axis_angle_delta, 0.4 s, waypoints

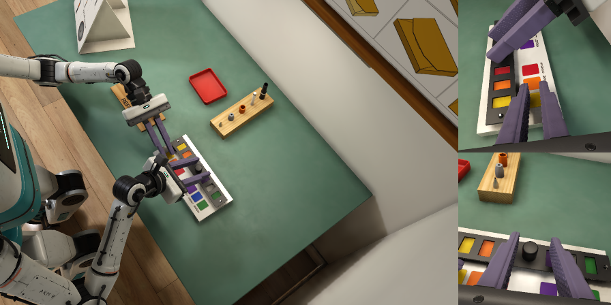R 563 -153 54, 80 19 -58, 23 -97 0, 44. L 494 -64 39, 13 -80 -59, -99 -16 0, 15. Camera 381 -543 1080, 25 36 -90, 91 -40 9

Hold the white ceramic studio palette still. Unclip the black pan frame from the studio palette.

right position: 0.2 0.0 -1.4; rotation: -0.55 -0.84 0.06 0.5
left position: 0.0 -0.1 -1.4; rotation: -0.16 0.56 0.81 0.3
